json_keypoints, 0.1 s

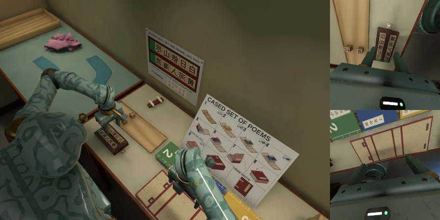R 383 -231 215, -1 0 -100, -1 -100 0, 110. L 387 210 143, -1 1 -100, -100 0 1, 50. Base. Camera 133 -392 994, 45 46 -77, 72 -69 1
{"right": {"points": [385.2, -230.7, 334.6, 384.1, -165.7, 214.7, 382.9, -295.7, 214.6]}, "left": {"points": [388.0, 208.6, 263.1, 351.7, 209.5, 143.4, 422.0, 209.8, 142.8]}, "base": [0.0, 0.0, 0.000]}

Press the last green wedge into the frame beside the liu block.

{"right": {"points": [384.9, -230.4, 334.6, 383.8, -165.2, 214.7, 382.6, -295.2, 214.6]}, "left": {"points": [391.6, 197.0, 265.6, 355.3, 197.2, 146.0, 425.6, 197.5, 145.3]}, "base": [0.0, 0.1, 0.000]}
